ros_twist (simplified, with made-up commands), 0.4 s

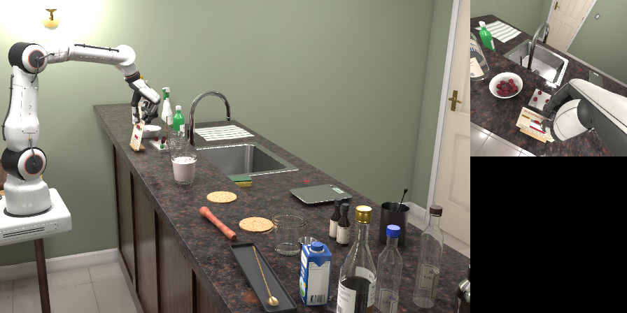R 567 247 130, -20 20 -96, 97 -12 -23, 0, tips 21 55 176, 34 74 178, 9 75 177, -15 61 79, -31 60 72. Base. Camera -122 -1878 647, 45 84 -29, 88 -47 1

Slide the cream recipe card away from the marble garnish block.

twist: {linear: {x: -0.008, y: 0.130, z: -0.014}, angular: {x: -0.01, y: 0.00, z: -0.05}}
gripper: {position: 0.000}
thumb: {thumb_x: 0.000, thumb_y: 0.000, thumb_z: 0.000}
index: {index_x: 0.000, index_y: 0.000, index_z: 0.000}
middle: {middle_x: 0.000, middle_y: 0.000, middle_z: 0.000}
ring: {ring_x: 0.000, ring_y: 0.000, ring_z: 0.000}
little: {little_x: 0.000, little_y: 0.000, little_z: 0.000}
cmd_vel: {linear: {x: 0.000, y: 0.000}, angular: {z: 0.000}}
